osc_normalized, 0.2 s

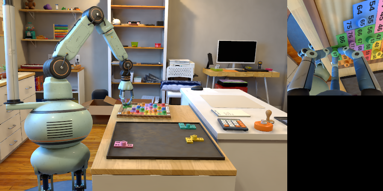R 114 -413 785, -1 1 -100, -90 -43 0, 16, tips 0 -16 147, 13 8 147, -14 8 146. Base. Camera -1521 -6 1197, 93 -30 -21, -30 -95 2

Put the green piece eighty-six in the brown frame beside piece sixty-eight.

[-0.001, -0.001, -0.002, 0.001, -0.008, -0.004, 0.98, 0.000, 0.000, 0.000, 0.000, 0.000, 0.000, 0.000, 0.000, 0.000, 0.000, 0.000, 0.000]
